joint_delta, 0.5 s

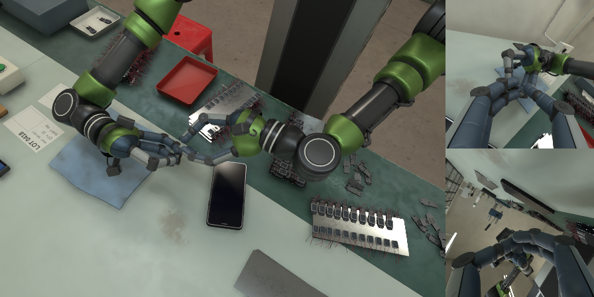R joints 11 9 49 98 -98 112, 402 -61 90, -39 89 -24, -68 -45 -58, 0, tips 0 -11 130, 12 -1 127, -12 11 132. L joints -15 -20 92 94 -73 13, 380 -51 123, 58 -74 -35, -63 -68 38, 5, tips 0 14 146, 12 -10 147, -12 -6 145. Torso joints 688. Camera 637 151 621, -49 -25 -84, -56 82 9

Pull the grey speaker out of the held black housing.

R505439639462552520500t500509494i500500499m500484490 L457466513587601487499t500500500i500500500m500500500
